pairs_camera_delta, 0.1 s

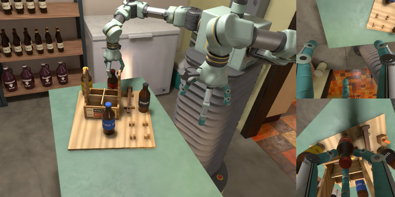R -194 -143 1300, -8 79 60, 69 48 -54, 44, tips 0 -30 147, 26 15 146, -26 15 146. L 174 17 743, -8 79 61, -71 -47 52, 142, tips 0 82 147, 71 -41 147, -71 -41 147. Base. Camera 860, 8 -79 -61

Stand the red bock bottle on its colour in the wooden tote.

R: position x=+0 y=+1 z=+0 grip=-1 thumb thumb_x=+0 thumb_y=+2 thumb_z=+0 index index_x=-2 index_y=-1 index_z=+0 middle middle_x=+2 middle_y=-1 middle_z=+0 | L: position x=+0 y=+0 z=+0 rotation rx=+0.1 ry=+0.0 rz=+0.1 | base forward=+0 left=+0 turn_left=+0.0
